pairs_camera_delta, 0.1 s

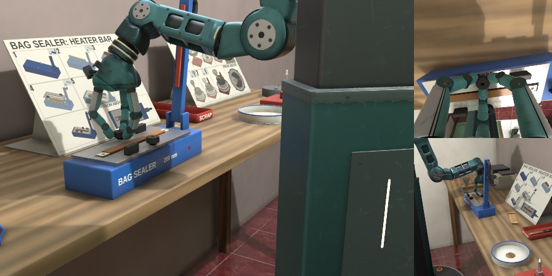R -186 -14 993, 0 97 26, 92 -10 38, 23, tips 0 -20 152, 17 10 152, -17 10 152. Base. Camera 326, 0 -97 -26

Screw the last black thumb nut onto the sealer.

position x=+0 y=+0 z=+0 rotation rx=+0.2 ry=+25.0 rz=+6.9 grip=-15 thumb thumb_x=+0 thumb_y=+4 thumb_z=-2 index index_x=-6 index_y=-4 index_z=-3 middle middle_x=+7 middle_y=-4 middle_z=-3 | base forward=+0 left=+0 turn_left=+0.0
